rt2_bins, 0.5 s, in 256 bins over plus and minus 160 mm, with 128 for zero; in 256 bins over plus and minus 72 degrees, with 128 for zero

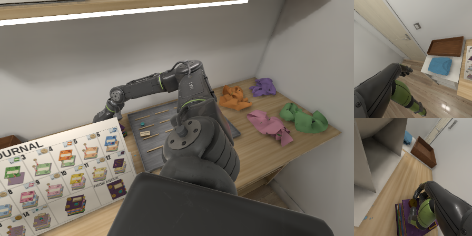R 471 -441 63, 1 0 -100, 86 50 1, 11, tips 13 30 105, 19 65 107, 6 45 63, -10 42 56, -22 42 51. L 497 224 523, 0 0 -100, -100 0 0, 96, tips 15 12 123, 21 -106 124, 4 -106 125, -13 -107 122, -28 -104 102. Base. Head -75 45. Camera 42 -77 623, 18 -69 -70, -97 -26 0

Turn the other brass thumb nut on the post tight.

0 130 132 131 128 128 141 255 128 128 128 128 128 128 128 128 128 128 128 128 128 128 128 128 127 128 128 128 128 0 128 128 128 128 128 128 128 128 128 128 128 128 128 128 128 128 128 128 128 128
